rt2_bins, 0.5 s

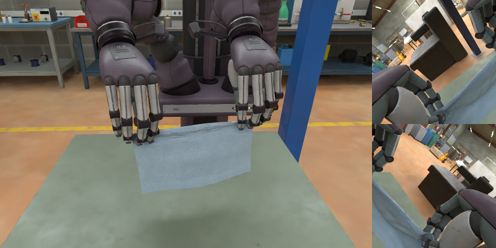R 754 -202 1070, 20 5 -98, 89 41 20, 0, tips 17 31 140, 22 46 142, 4 45 141, -13 43 136, -27 45 121. L 714 -27 1070, 20 5 -98, -98 -2 -20, 0, tips 17 -33 139, 22 -47 141, 4 -45 140, -13 -42 136, -28 -45 121. Camera 1134 -148 1290, -88 3 -47, 4 100 0

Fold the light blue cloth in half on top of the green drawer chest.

0 128 128 128 128 128 128 255 128 128 128 128 128 128 128 128 128 128 128 128 128 128 128 128 128 128 128 128 128 255 128 128 128 128 128 128 128 128 128 128 128 128 128 128 128
